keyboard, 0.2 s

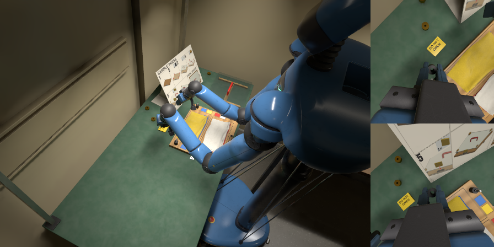R 55 961 1006, -31 87 38, 79 1 62, 21. L -31 964 817, -9 91 40, 98 0 20, 21. Base. Camera 1069, 7 75 65, 100 -9 0

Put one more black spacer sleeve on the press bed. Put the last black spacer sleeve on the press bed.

R> d36 r1 w8 q6 x20 L> d26 r1 s17 q6 x21
